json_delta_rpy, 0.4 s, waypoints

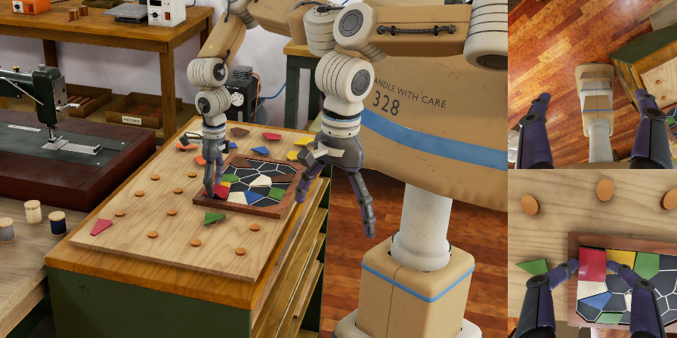R 136 -533 53, 0 0 -100, -84 -53 0, 41, tips 0 -29 146, 0 29 146. L 346 18 304, 0 0 -100, 0 -100 0, 126, tips 0 75 146, 0 -74 147. Base. Camera 1090 588 853, -62 -64 -45, -72 69 1

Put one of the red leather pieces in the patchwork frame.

{"right": {"position": {"x": 1.0, "y": -0.1, "z": -5.7}, "rotation": {"roll": 0.0, "pitch": -0.1, "yaw": 0.0}, "grip": 0.31, "thumb": {"thumb_x": 0.0, "thumb_y": 0.6, "thumb_z": -0.2}, "index": {"index_x": 0.0, "index_y": -1.2, "index_z": 0.1}}, "left": {"position": {"x": 0.2, "y": -0.1, "z": 0.0}, "rotation": {"roll": 0.0, "pitch": -0.1, "yaw": 0.0}}}
